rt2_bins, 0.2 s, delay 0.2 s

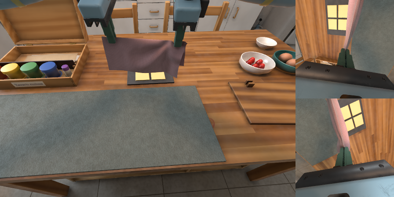R 606 -84 216, 24 -4 -97, 97 -9 24, 2. L 625 105 217, 24 -5 -97, -97 10 -24, 2. Base. Head 0 50. Camera 234 0 407, 64 0 -77, 0 -100 0

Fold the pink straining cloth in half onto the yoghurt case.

0 144 139 130 128 119 123 254 148 139 130 128 119 123 255 128 128 128 128 128
